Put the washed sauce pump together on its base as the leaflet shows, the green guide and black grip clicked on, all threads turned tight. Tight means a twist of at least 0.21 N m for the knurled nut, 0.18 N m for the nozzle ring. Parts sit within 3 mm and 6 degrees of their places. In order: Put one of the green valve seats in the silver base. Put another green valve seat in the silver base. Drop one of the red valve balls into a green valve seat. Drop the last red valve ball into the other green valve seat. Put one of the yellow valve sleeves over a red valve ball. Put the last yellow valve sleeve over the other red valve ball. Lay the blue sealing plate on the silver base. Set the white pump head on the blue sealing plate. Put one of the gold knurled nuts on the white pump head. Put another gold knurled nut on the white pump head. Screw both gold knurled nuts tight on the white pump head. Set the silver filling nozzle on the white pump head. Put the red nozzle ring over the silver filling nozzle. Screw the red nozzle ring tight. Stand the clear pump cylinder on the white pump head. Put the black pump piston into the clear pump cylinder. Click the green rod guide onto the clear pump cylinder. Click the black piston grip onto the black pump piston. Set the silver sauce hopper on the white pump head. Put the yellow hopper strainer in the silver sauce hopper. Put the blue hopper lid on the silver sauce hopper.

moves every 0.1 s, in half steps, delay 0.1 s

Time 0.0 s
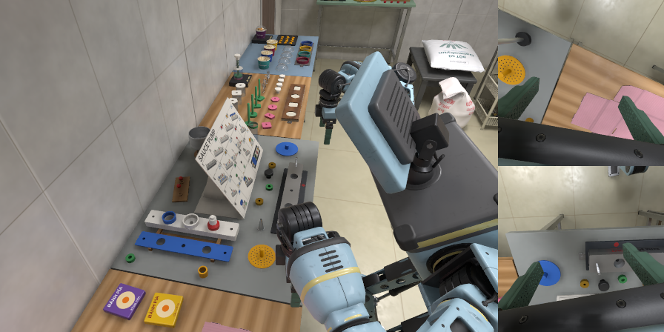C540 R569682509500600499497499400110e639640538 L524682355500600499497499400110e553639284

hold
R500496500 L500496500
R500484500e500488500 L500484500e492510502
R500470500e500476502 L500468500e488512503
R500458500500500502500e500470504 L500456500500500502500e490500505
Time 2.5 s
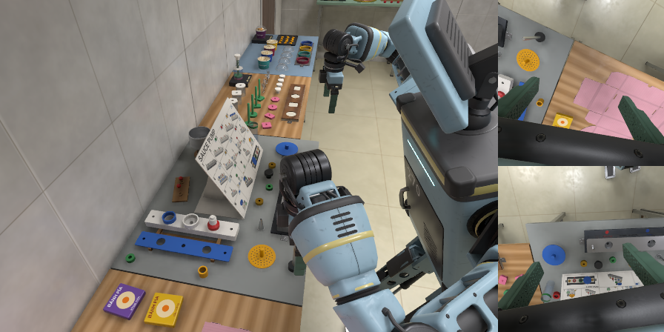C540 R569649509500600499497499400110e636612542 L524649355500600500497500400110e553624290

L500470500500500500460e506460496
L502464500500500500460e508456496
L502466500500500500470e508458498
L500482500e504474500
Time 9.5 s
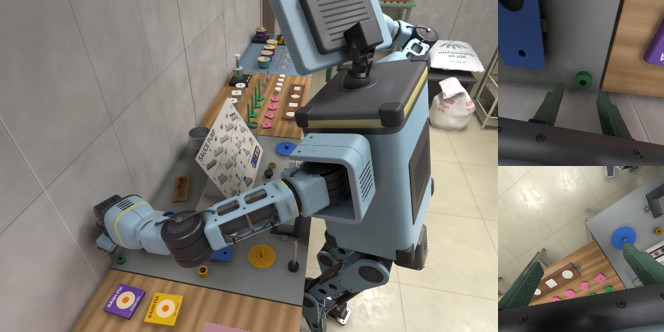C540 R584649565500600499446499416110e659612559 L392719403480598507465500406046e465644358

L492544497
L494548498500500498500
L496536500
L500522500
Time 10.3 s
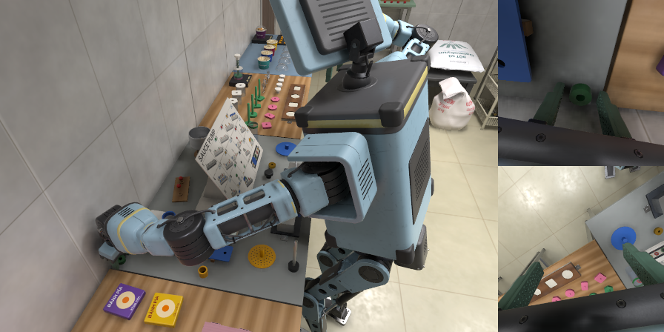C540 R584649565500600499446499416110e659612559 L391729403481598507465500406043e465649363

hold
hold
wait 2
L500468500500506500490
L508436501500518500500e502464470
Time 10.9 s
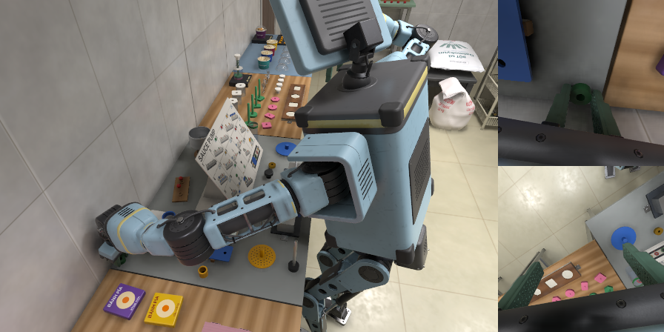C540 R584649565500600499446499416110e659612559 L391729403481598507465500406028e465649363

L536424506500538500500e513454445
L571434510500556500500
L595454510500564500500
L607476513500566500500
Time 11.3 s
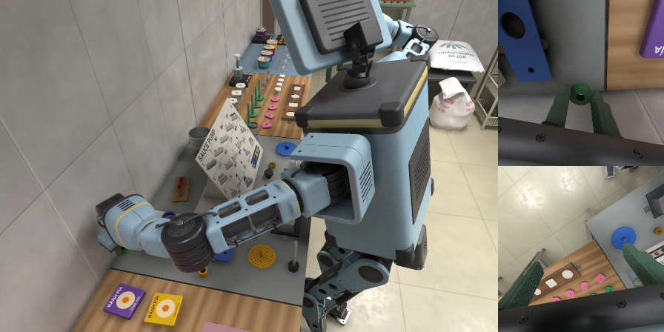C540 R584649565500600499446499416110e659612559 L401713404483598513438499422028e469639348

L615492513500568498500
L615498515500568498500
L615500513500568498500
L617502513500568498500
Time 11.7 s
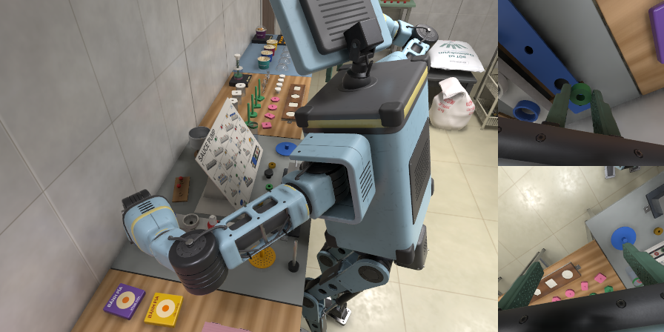C540 R584649565500600499446499416110e659612559 L422711407490598518411499455028e475637338

L617502513500568498500
L615502515500566500500
L615502519500566500500
L614502523500566498500
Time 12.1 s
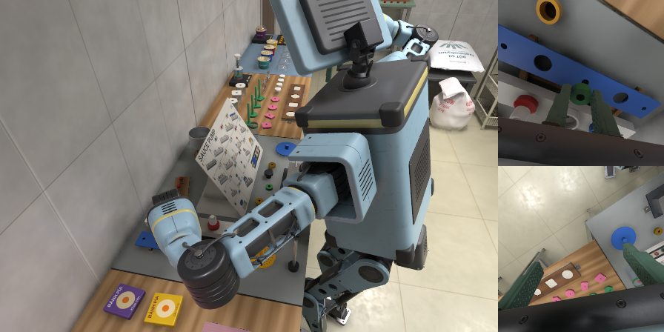C540 R584649565500600499446499416110e659612559 L447711409500598521400499503028e481636331

L610502529498568498500e492500506
L607500537500568500500
L605500546500566500500
L603502548500564498500
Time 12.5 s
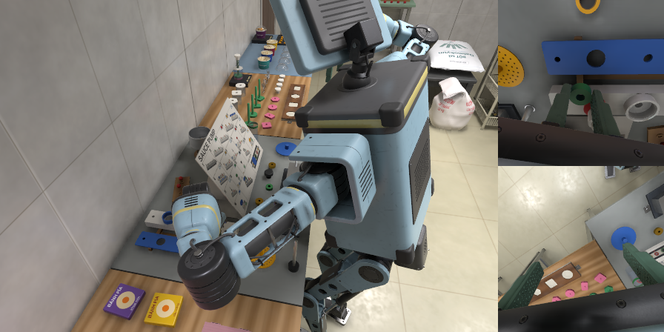C540 R584649565500600499446499416110e659612559 L474711417511598517417499556028e478638334

L599502552500566498500
L596500556500566498500e453528583
L594500558500566500500e450528599
L594500560500566500500e453530613
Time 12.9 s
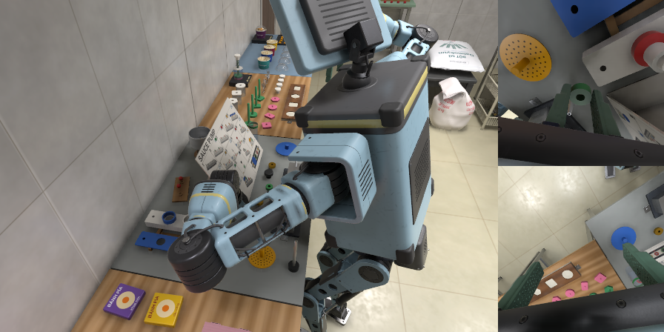C540 R584649565500600500446499416110e659612559 L495711428518598510454500589028e468644351

L596500558500566500500
L594498558500564500500
L592502556500562498500
L588502555500560498500
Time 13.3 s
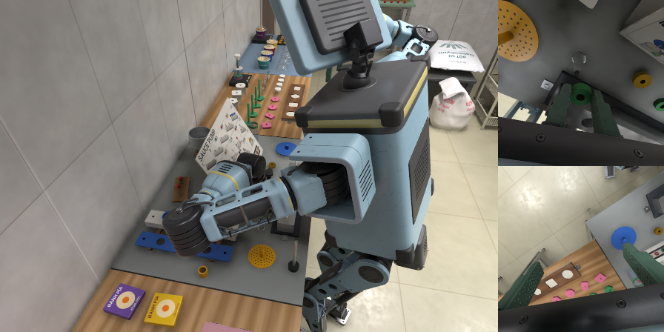C540 R584649565500600500446499416110e659613559 L513712439520598501496500600028e463649372

L571500544500550500500
L550498531500536500500
L527498516500518500500
hold
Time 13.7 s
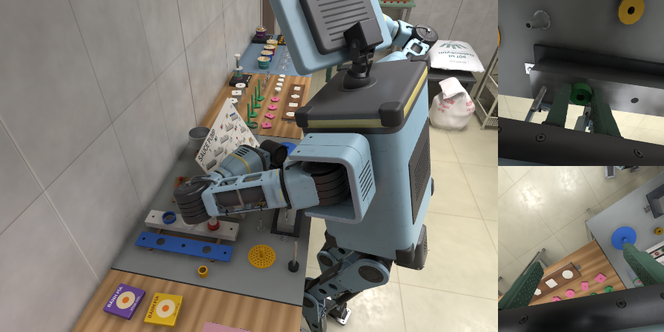C540 R584649565500600499446499416110e659613559 L529712449519598492534501594028e463654399

hold
hold
L508514500500500498500
L514526497
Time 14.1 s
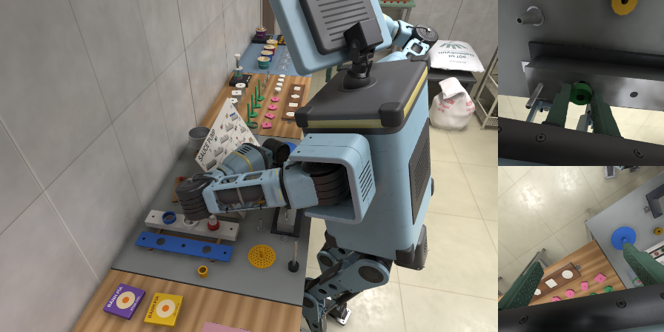C540 R584649565500600499446499416110e659612559 L529712449519598492535500594028e463654399

L512526497
L504516500502500500500
L500508500
hold
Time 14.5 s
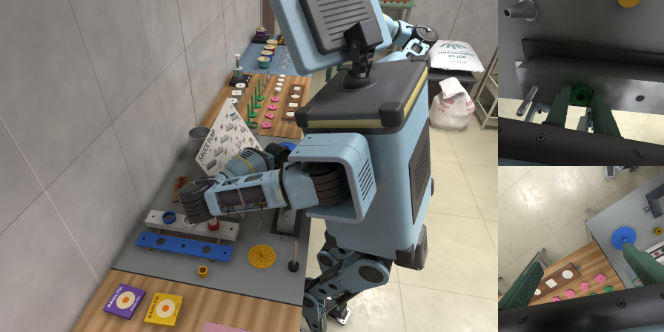C540 R584649565500600499446499416110e659612559 L531716449520598493535500594028e465657399

hold
L500500500
L500498500
L502498500
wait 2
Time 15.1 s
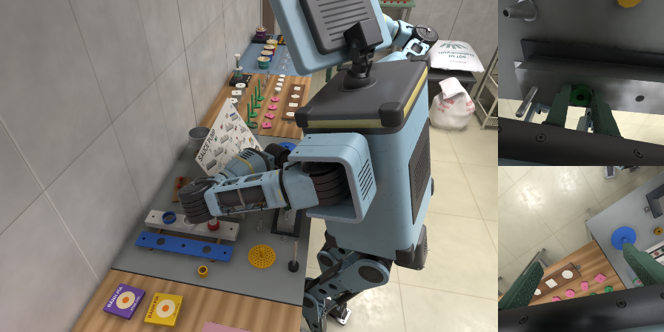C540 R584649565500600499446499416110e659612559 L532716449520598493535500594028e465657399

L500502500
hold
L500502500
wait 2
L500502500500500500511
hold
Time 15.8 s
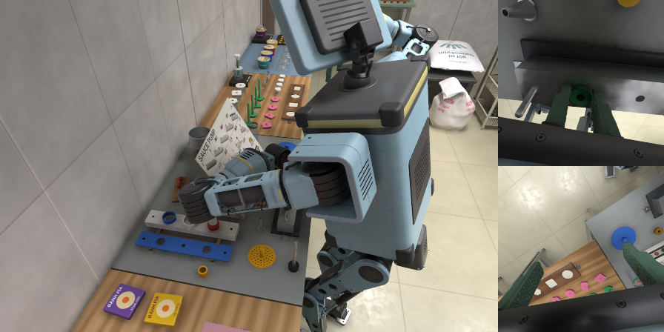C540 R584649565500600499446499416110e659612559 L532716449520598493535500594028e465657399

hold
hold
hold
hold
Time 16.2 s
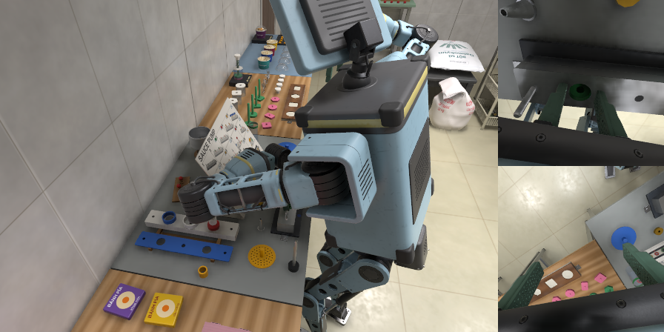C540 R584649565500600499446499416110e659612559 L532716449520598493535500594039e465657399

R483518479500500500460 L500468498
R463536460500500500460 L498432496e487456511
R451550447500502500460 L486408493e482438501
R444556441 L471404486e481434479
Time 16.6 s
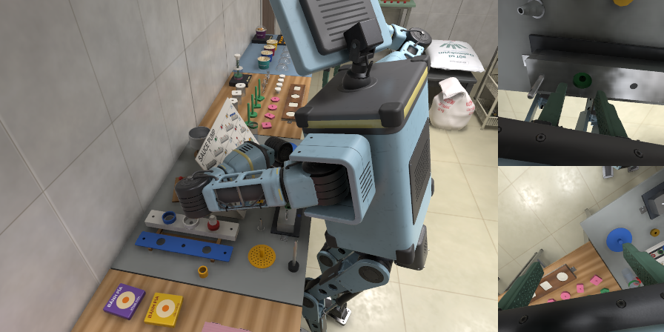C540 R579654559500600500446499416110e655616563 L531707448520598493535500594039e463653400

R442558437e405606550 L450414475500494502500e481436445
R440558436500500502460e404590536 L428432462500490506500
R442556433500502500460e407560526 L411458453500486506500
R442556433500502500470e407540518 L405478448500484506500
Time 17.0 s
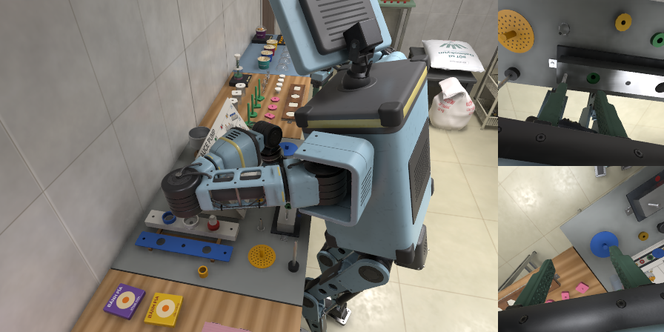C540 R565668544500600499445499416061e632639574 L516689441517598495529500596039e459637383

R440558436e411530514 L402488442502484506500
R442556437e414520509 L408490438502484508500
R442558435e410516504 L415482429500484508500
R442558435500502500500e406526496 L425474423500484508500
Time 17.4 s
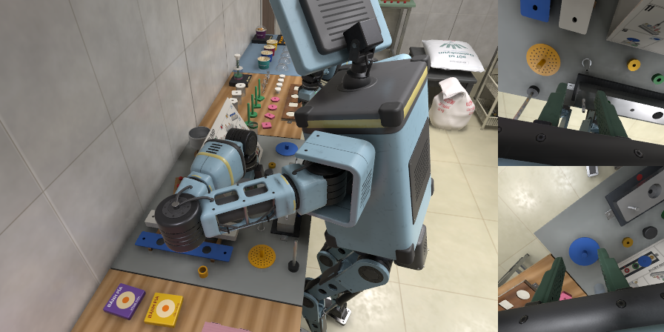C540 R553681530500600500445500417046e612644576 L496686428513599498517500599039e465633355

R442556435e405526490 L435464416500484508500
R444556435e409532484 L448458411500484508500
R442556435e412540475 L458450408500484508500
R442558435500502502500e414544467 L466448406499484508500
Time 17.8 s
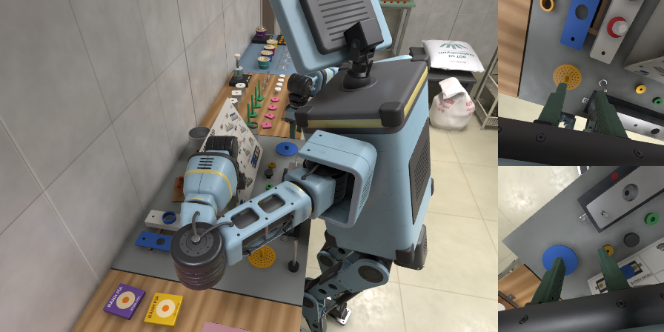C540 R540693516501600500444500417046e591652572 L484677409507600500505499600039e481627331

R444556435e418524467 L470448406499484508500
R444558435e420522463 L470448408499484508500
R442556435e427528454 L473452418498486506500
R442558435498502500500e433538448 L478460431498488504500
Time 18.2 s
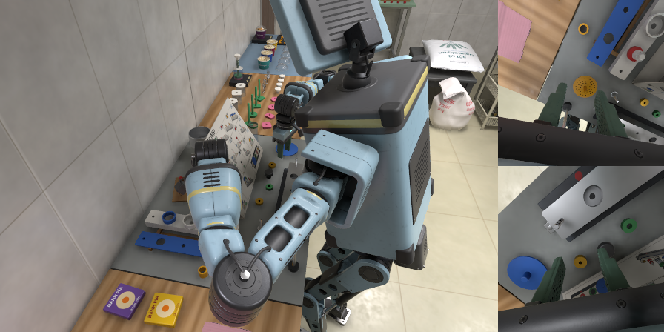C540 R530704504500600501443500418046e577656566 L479667391502600501494500600039e495626319

R442554437 L487476459498492504500
R446556439 L495494486
R455546449
R465534460
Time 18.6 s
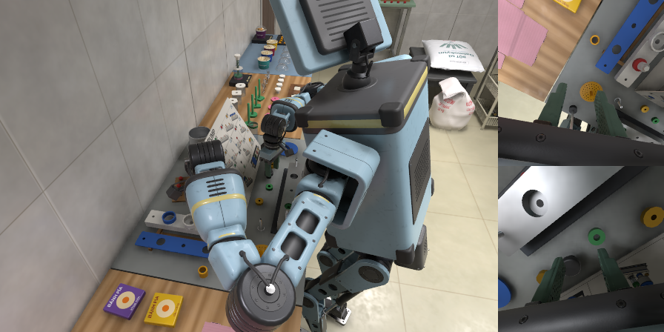C540 R518716490500600500443500418046e564664554 L476663384500600500490500599039e503627314

R481518477
L502500500
hold
hold
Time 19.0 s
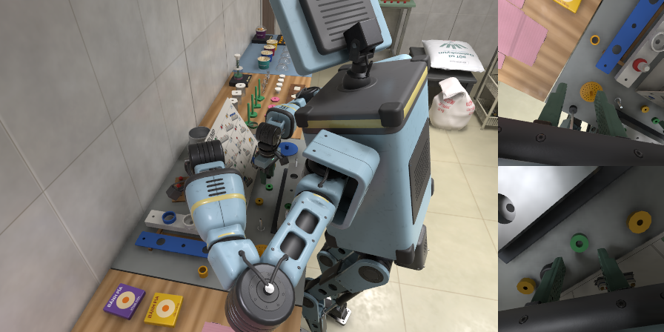C540 R514720486500600500443500418046e559666549 L476663384500600500490500599039e503627314

R506522496
R511542491
R512548493
R504538500
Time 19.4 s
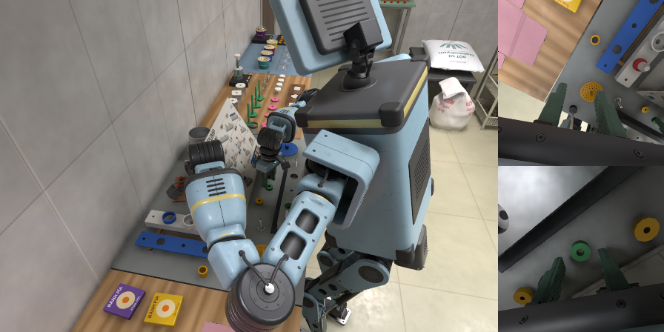C540 R516726485500600500443500418046e561669548 L476663384500600500490500599039e503627314

R500522500
hold
R500500500
R500500500500500500475
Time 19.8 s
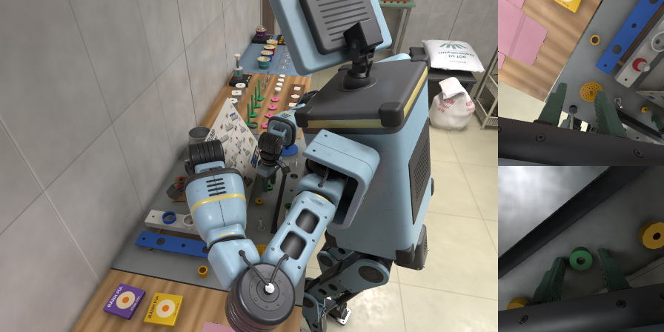C540 R516729485500600500443500418046e561670548 L476663384500600500490500599039e503627314

hold
hold
hold
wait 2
R500474500500500500490
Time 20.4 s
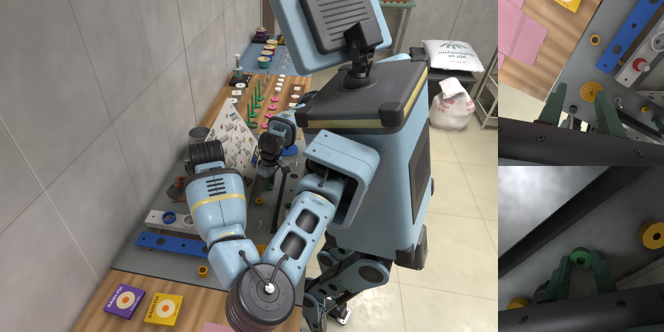C540 R516729485500600500443500418028e561670548 L476663384500600500490500599039e503627314

R504448502
R520432503
R540432503
R563446506
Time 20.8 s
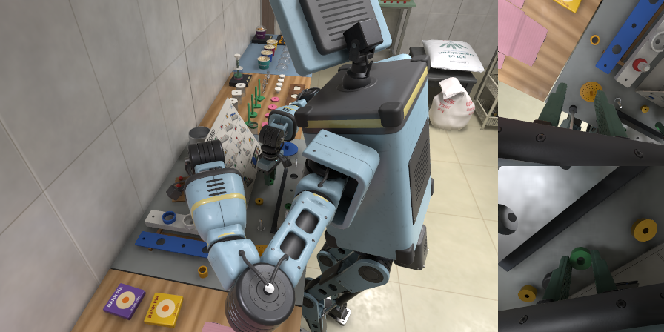C540 R519718485499600500443500418027e561665551 L476663384500600500490500599039e503627314

R579466509
R583482511
R577492509
R557498506e527496518
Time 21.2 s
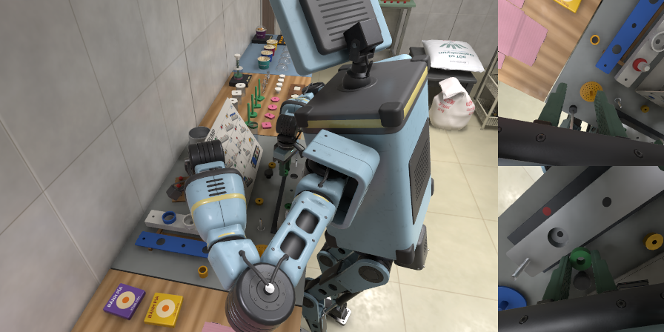C540 R535711487499600500443500418027e569665557 L476663384500600500490500599039e503627314

R538500504e511484515
R518500501e503484510
hold
R500500500
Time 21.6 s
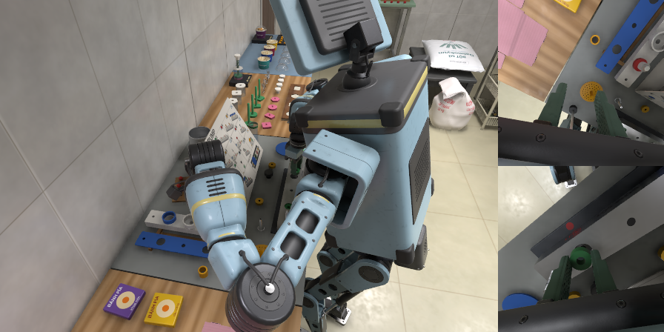C540 R542711488500600500443500418027e570662559 L476663384500600500490500599039e503627314

hold
R498504500
R494516500
R490530501500500498500
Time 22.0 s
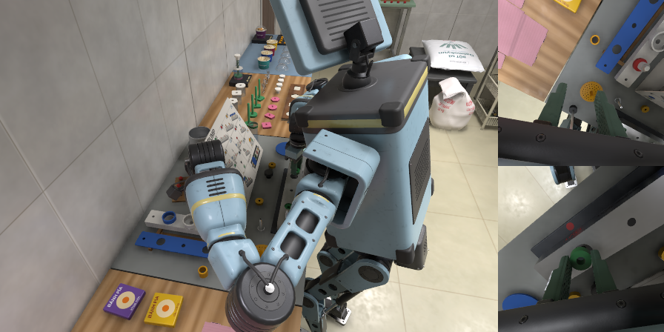C540 R542711488500600500443500418027e571663559 L476663384500600500490500599039e503627314

R492532502
R496524502
R500512500
hold
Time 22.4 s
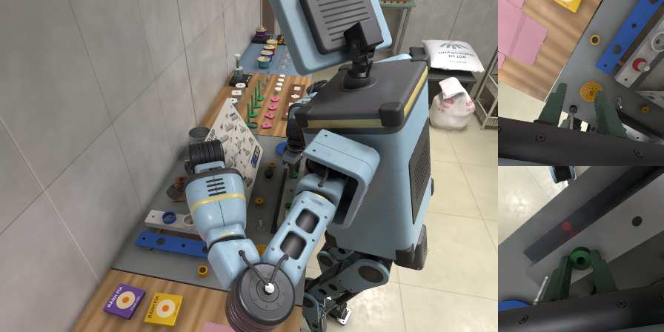C540 R541717488501600500443500418027e572665559 L476663384500600500490500599039e503627314

hold
hold
R500500500500500500512
hold
hold
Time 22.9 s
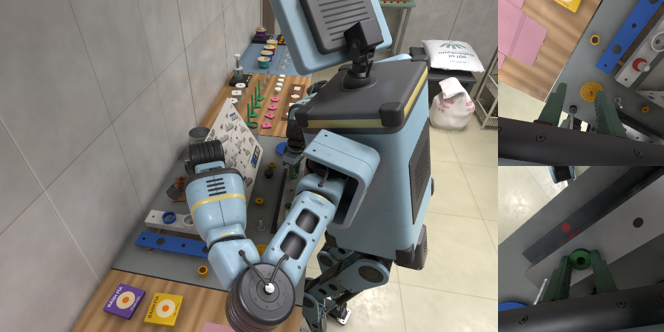C540 R541718488501600500443500418038e572665559 L476663384500600500490500599039e503627314

hold
hold
hold
R500468500500504500500 L488498527500494500493
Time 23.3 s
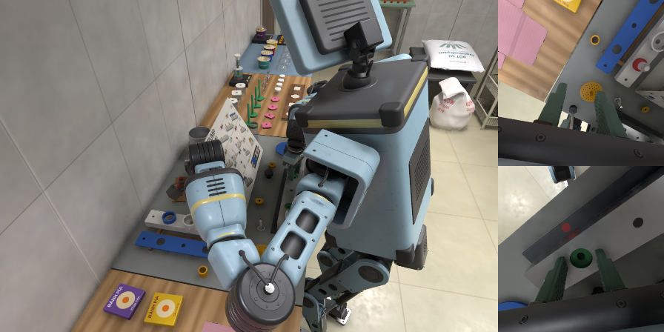C540 R541718488501600500443500418039e572665559 L476663384500600500490500599039e503627314

R500434502500508500500 L473498554500488500500
R501412512500512500500e481444517 L463496576500486498500
R503406524500514500500e488422529 L457496587500484500500
R507412548500516500500e518424539 L458496591500482500500
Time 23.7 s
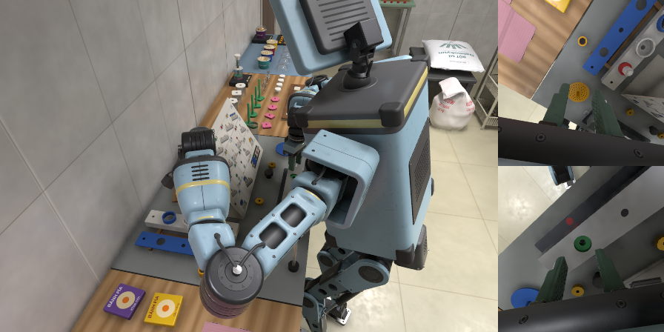C540 R541700491501600500436500423039e569654562 L469662399500600500480500598032e486625325

R512428569500516500500 L458496593502482500500
R515454587500518500500 L458496593502482500500
R518474599500518500500 L460494591500482500500
R522486603500516498500 L463496580500484502500e453492579
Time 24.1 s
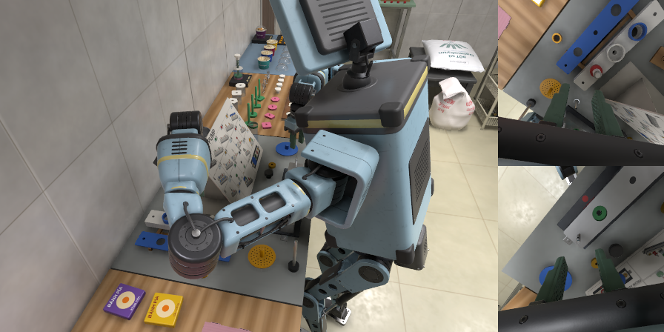C540 R543690505500600499428500431039e579645570 L461662416501600500468500595032e474625339

R530486602500516498500 L468496566500486502500e468488560
R540480596502516500500 L482498537e482494537
R550472589502516500500 L495498512
R559464578502516500500
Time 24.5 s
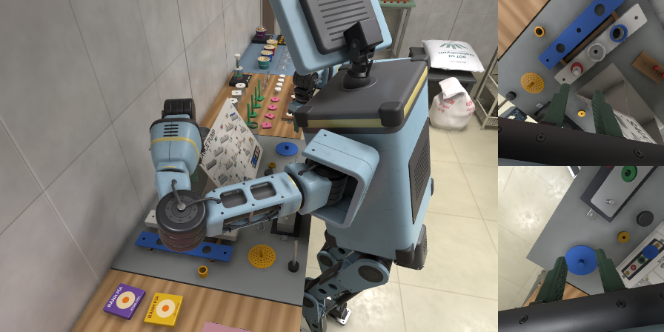C540 R550686527501600500420500440039e605639577 L456661428500600499461501592032e466623353

R566456570500518500500
R574452562500518500500
R577448553502516500500
R577446549502516500500
